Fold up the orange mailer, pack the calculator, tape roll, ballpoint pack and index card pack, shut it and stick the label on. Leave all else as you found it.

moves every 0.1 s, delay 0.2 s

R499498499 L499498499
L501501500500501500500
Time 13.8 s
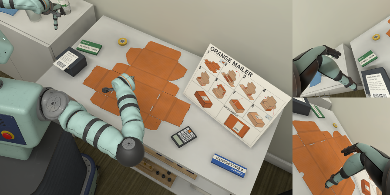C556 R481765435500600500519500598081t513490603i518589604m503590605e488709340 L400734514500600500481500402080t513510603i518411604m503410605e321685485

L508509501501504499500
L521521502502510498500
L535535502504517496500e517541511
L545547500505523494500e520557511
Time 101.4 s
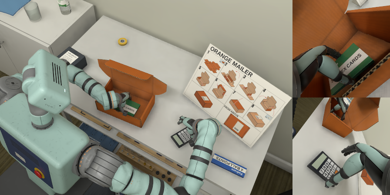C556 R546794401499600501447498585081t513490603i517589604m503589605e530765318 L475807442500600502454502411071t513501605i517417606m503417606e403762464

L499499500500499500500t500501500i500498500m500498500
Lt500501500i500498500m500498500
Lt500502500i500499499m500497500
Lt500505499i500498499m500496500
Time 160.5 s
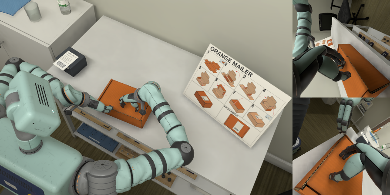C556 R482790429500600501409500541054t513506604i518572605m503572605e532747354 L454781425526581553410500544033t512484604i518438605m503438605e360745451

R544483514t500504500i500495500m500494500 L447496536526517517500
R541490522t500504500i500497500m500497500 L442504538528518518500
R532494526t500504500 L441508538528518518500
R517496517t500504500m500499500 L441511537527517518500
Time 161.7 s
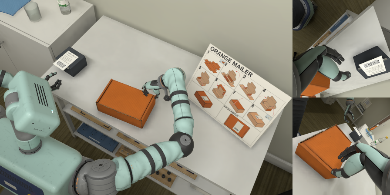C556 R507779439500600500409500541032t513517605i518562605m503562605e532740359 L388788472550513586487403522033t512484604i518438605m503438605e306717429

L494503505
hold
hold
hold
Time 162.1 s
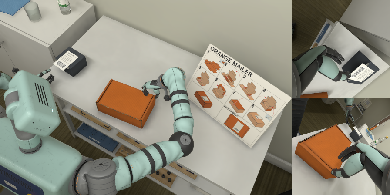C556 R507779439500600500409500541033t513517605i518562605m503562605e532740359 L378793481560504580502400503033t512484604i518438605m503438605e305718427

hold
L500498499
L500497499501500500500
hold
hold
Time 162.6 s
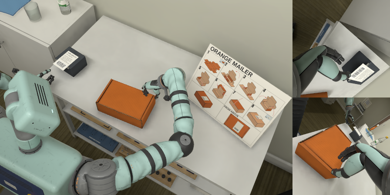C556 R507779439500600500409500541033t513517605i518562605m503562605e532740359 L379793481560504580502400503033t512484604i518438605m503438605e305718427

hold
L508499509t500496501i500504501m500505500
L515499519
L516498520t500496500i500504500m500505500
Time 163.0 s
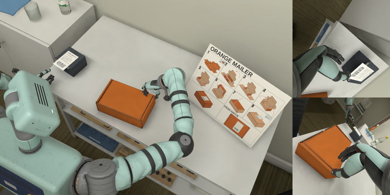C556 R507779439500600500409500541033t513517605i518562605m503562605e532740359 L379793482560503580502400502033t512483604i518438605m503438605e305718427

L514498518i500503500m500502500
L512498515t501495499i500504499m500502500
L509498511t500498500i500502500m500502500
L505498506t500498500i500502500
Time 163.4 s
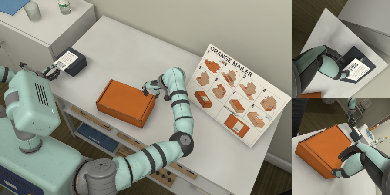C556 R507779439500600500409500541033t513517605i518562605m503562605e532740359 L386793491560503580502400503024t513479604i518442605m503443605e310721433

Lt500493499i500505499m500503499
Lt500499500i500501500m500501500
Lt500495499i500503499m500502499
Lt500501501i500500501m500501501
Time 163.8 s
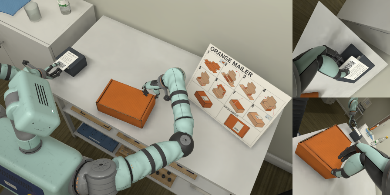C556 R507779439500600500409500541033t513517605i518562605m503562605e532740359 L388793494560503580502400502016t513475604i518446605m503445605e312722435

Lt500498500i500503500m500504500
Lt500498501
Lt500496500i500505500m500505500
Lt500496500i500504500m500505500
Lt500495500i500504500m500505500
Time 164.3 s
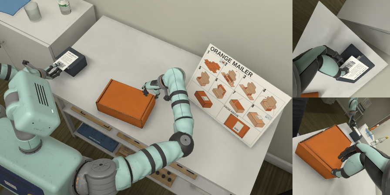C556 R507779439500600500409500541033t513517605i518562605m503562605e532740359 L388793494560503580502400502011t513472604i518449605m503449605e312722435

Li500505500m500505500
Lt500496500i500505500m500505500
Lt500495500i500505500m500504500
Lt500498499i500502499m500501499
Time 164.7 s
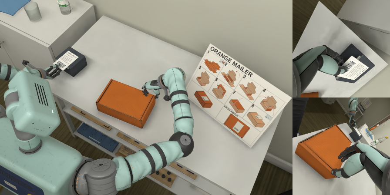C556 R507779439500600500409500541033t513517605i518562605m503562605e532740359 L388793494560503580502400502000t513467605i518455605m503455605e312722435

Lt500493497i500503498m500502498
Lt501488495i499506497m501504497
Lt501487495i499508497
hold
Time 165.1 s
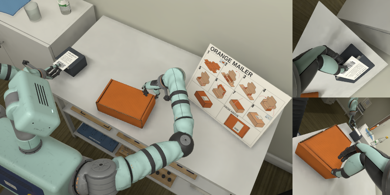C556 R507779439500600500409500541033t513517605i518562605m503562605e532740359 L388793494560503580502400502000t513466604i518456605m503456605e312722435

Lt501489496
hold
hold
L499498498
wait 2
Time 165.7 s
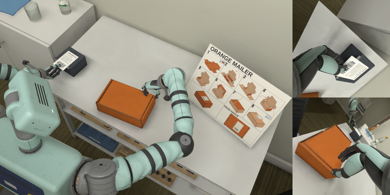C556 R507779439500600500409500541033t513517605i518562605m503562605e532740359 L388793494560503580502400502000t513465604i517457605m504456605e312722435

L499493498
L499488498
L499480497
L498473496
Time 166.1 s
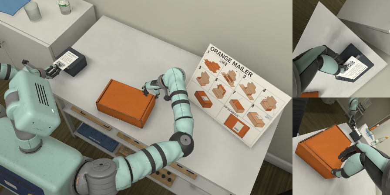C556 R507779439500600500409500541033t513517605i518562605m503562605e532740359 L388791494560503580502400502000t513465604i517457605m504456605e312722434

L499469496
L500469496
L508473489
L518479480
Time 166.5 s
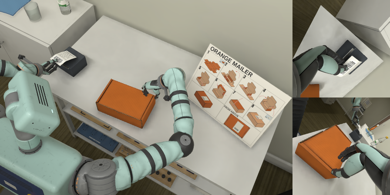C556 R507779439500600500409500541033t513517605i518562605m503562605e532740359 L387780492560503580502400503000t513465604i517457605m504456605e309715431

L527483473
L533486468
L535489466e521505521
L536491467500500500500e529506524
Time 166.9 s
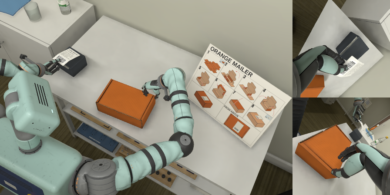C556 R507779439500600500409500541033t513517605i518562605m503562605e532740359 L396772483560503580502400503000t513465604i517457605m504456605e310712431

L536492467
L537494467499499500500
L537494468
L537496468500499500500
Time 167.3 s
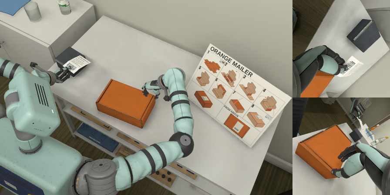C556 R507779439500600500409500541033t513517605i518562605m503562605e532740359 L412769468559504580502400503000t513465604i517457605m504456605e321715440

L538497467500498501500
L539498468499498501500
L539499470499498500500
L539500471499497500500e565504503
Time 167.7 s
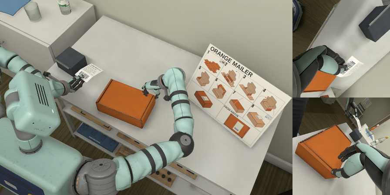C556 R507779439500600500409500541033t513517605i518562605m503562605e532740359 L429768455557505582503400504000t513465604i517457605m504456605e343720451

L540501471498496501500
L541502472497496501500
L541504473497496501500
L541506475497496502500
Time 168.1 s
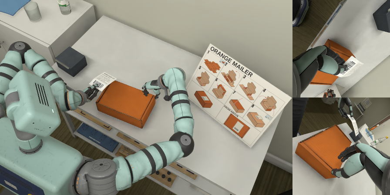C556 R507779439500600500409500541033t513517605i518562605m503562605e532740359 L447769442553508584504400507000t513465604i517457605m504456605e372722453

L542508478497495502500
L542509481497494502500
L538510485496494501500
L532510490496496501500
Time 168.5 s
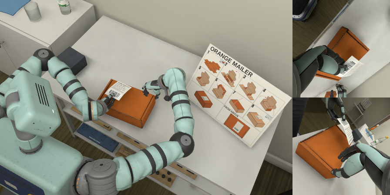C556 R507779439500600500409500541033t513517605i518562605m503562605e532740359 L466773432546513588506401511000t513465604i517457605m504456605e397724445

L517506495498498501500t502489495i500508496
hold
L498498501
hold
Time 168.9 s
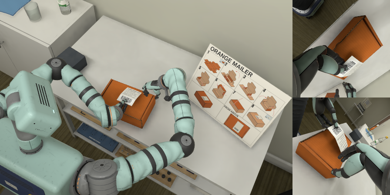C556 R507779439500600500409500541033t513517605i518562605m503562605e532740359 L477777429539517590508401515000t513465604i518457605m504456605e410727436

Li499507497
hold
hold
L498499501
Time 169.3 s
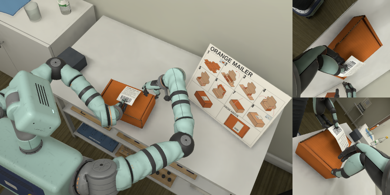C556 R507779439500600500409500541033t513517605i518562605m503562605e532740359 L477777429540517590507401515000t514465604i518457605m504456605e410727436

hold
L499498500
hold
hold
L498500502497500499500
